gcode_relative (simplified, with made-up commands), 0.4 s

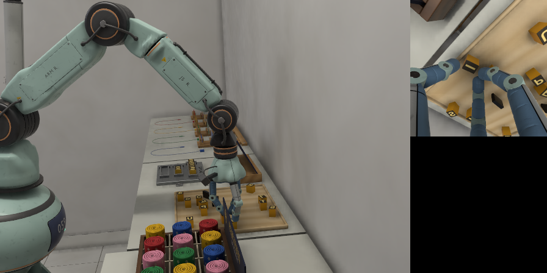R 522 -107 851, 0 0 -100, -28 96 0, 20, tips 0 -38 147, 7 4 147, -8 4 147. Base. Camera 404 -1138 1326, 6 96 -25, 99 -8 -6

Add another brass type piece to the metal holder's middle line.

G91 G1 X0.4 Y0.6 Z-10.4 A0.0 B0.0 C0.5 S19.3
